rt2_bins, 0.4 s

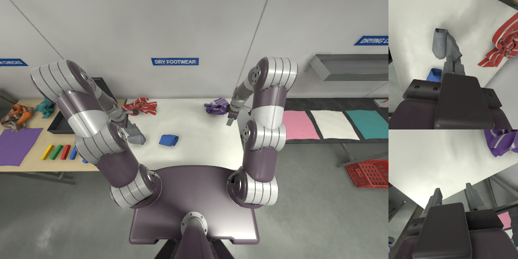R 471 -226 1013, 1 0 -100, 94 -35 1, 60. L 419 394 1022, 14 4 -99, 99 10 14, 8. Base. Head 0 60. Camera 10 1 1690, 50 0 -87, 0 -100 0

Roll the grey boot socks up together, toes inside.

0 128 128 128 128 128 128 92 115 130 173 131 115 105 232 128 128 128 128 128
